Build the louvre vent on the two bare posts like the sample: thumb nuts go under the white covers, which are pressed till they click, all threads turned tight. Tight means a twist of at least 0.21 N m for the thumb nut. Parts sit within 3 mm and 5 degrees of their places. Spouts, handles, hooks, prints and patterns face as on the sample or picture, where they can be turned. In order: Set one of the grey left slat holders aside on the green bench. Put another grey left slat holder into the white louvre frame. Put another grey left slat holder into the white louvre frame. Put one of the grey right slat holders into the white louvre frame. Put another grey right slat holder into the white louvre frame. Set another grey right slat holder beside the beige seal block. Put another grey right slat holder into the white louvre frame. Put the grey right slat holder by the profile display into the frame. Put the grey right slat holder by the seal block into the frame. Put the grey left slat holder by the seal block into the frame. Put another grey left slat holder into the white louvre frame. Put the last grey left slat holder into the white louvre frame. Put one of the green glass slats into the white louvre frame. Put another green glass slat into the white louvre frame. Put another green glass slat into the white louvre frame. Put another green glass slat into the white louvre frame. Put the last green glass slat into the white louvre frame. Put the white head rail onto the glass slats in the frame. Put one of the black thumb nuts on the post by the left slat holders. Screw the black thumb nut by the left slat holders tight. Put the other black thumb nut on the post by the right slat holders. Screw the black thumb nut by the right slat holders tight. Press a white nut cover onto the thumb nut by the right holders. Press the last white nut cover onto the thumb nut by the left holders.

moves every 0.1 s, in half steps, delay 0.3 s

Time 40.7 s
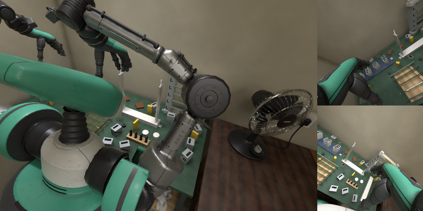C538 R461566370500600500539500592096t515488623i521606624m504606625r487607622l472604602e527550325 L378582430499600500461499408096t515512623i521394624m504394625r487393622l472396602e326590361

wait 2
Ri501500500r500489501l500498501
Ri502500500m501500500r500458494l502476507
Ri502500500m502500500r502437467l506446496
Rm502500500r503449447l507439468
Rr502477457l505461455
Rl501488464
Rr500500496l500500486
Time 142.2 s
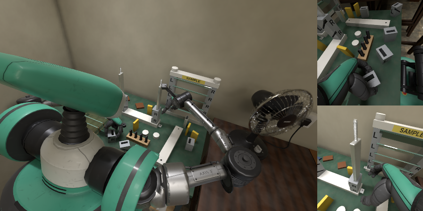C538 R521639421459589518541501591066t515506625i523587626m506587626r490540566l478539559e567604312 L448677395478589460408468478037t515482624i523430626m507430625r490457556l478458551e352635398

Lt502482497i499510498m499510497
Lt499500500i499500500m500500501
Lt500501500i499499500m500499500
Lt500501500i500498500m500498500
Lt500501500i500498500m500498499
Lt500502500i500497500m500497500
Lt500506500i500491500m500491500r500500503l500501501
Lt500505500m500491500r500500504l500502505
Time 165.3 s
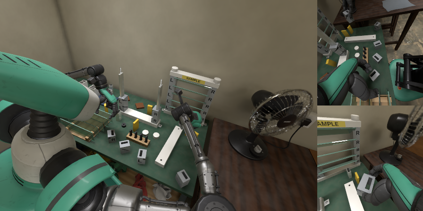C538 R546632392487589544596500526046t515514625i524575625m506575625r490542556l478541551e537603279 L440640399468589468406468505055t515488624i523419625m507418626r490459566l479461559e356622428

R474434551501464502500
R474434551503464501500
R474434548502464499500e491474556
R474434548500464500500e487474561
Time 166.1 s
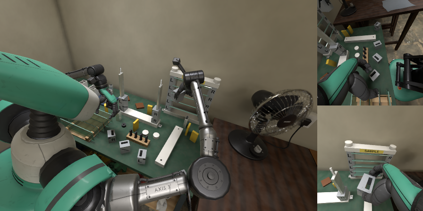C538 R534604413466589531568500573046t515515625i523575625m506575625r490543556l478542551e535594300 L440640399468589468406468505055t515488624i523419625m507418626r490459566l479461559e356622428

R481452536500474500500
R487468523501482502500
R495484511
hold
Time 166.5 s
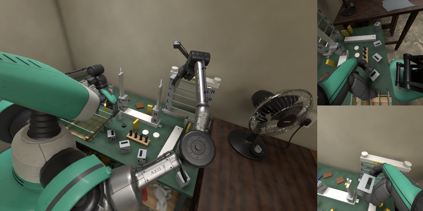C538 R528590423459589521547500589046t515515625i523575625m506575625r490543556l478542551e529589316 L440640399468589468406468505055t515488624i523419625m507418626r490459566l479461559e357623428

hold
hold
R472498511502500499500
R442496524
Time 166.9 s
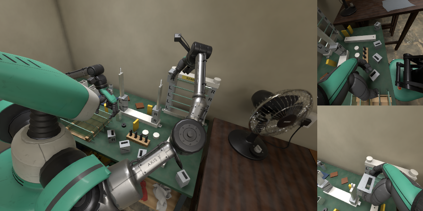C538 R526586426457588518539500592046t515515625i523575625m506575625r490543556l478542551e525586323 L440640399468589468406468505055t515488624i523419625m507418626r490459566l479461559e357623428

R427496531501498497500
R433500530e483488518
R457516519
R483530507
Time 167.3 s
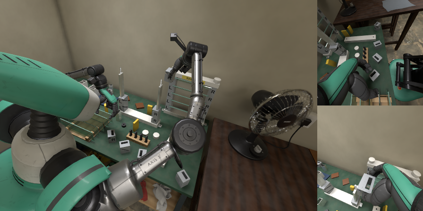C538 R521586429457588519539499592046t515515625i523575625m506575625r490543556l478542551e525586324 L440640399468589468406468505055t515488624i523419625m507418626r490459566l479461559e356623428

R500546500501500502500
R502550499
R499542498
R499530498
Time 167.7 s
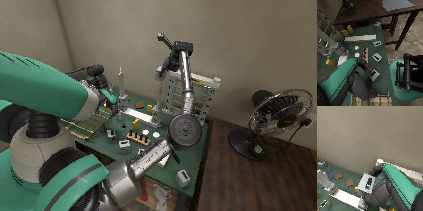C538 R511589433458589518538499592046t515515625i523575625m506575625r490543556l478542551e523586326 L440640399468589468405468505055t515488624i523419625m507418626r490459566l479461559e356622428

R499522498
R500516500
R500512500
hold
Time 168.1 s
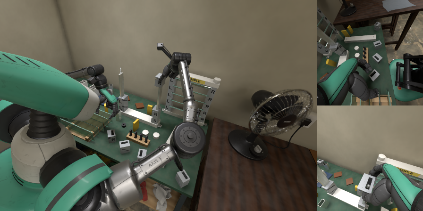C538 R511598433457588519538499592046t515515625i523575625m506575625r490543556l478542551e527591323 L440640399468589468406468505055t515488624i523419625m507418626r490459566l479461559e356622428

R499498498
hold
hold
hold
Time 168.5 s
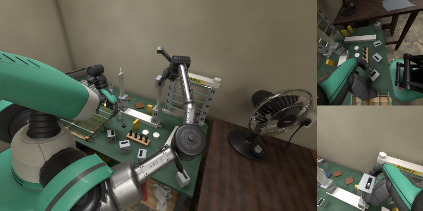C538 R511601433457588519538499592046t515515625i523575625m506575625r490543556l478542551e527593323 L440640399468589468406468505055t515488624i523419625m507418626r490459566l479461559e356622428

R499532498
R499566498e515524483
R502592499
R501598497
R499602498
R499598498t502540487
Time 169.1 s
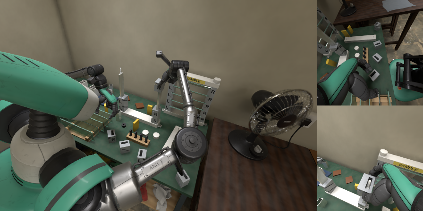C538 R511608433457588519538499592046t515515624i523575625m506575625r490543556l478542551e529595321 L440640399468589468406468505055t515488624i523419625m507418626r490459566l479461559e356622428

R499586498e508532490
R499570498
R499546498
R499526498
